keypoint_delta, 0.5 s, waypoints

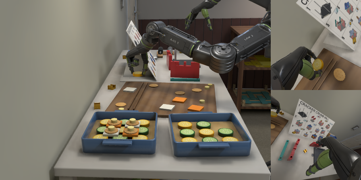R 302 251 1716, 0 100 0, -89 0 47, 96, tips 15 -12 123, 21 106 124, 4 106 125, -13 107 122, -28 104 102. L 2 403 1488, 0 100 1, 82 0 -57, 26, tips 15 -18 124, 15 -75 125, 7 -44 65, -10 -41 58, -22 -41 53. Base. Camera 1367, -1 31 95, 100 2 0

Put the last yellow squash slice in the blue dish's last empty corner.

R500500500500500499500500499t500500500 L563499389493499517508500481t500494499i501506499m500499500r499499499l500499499 B500500500
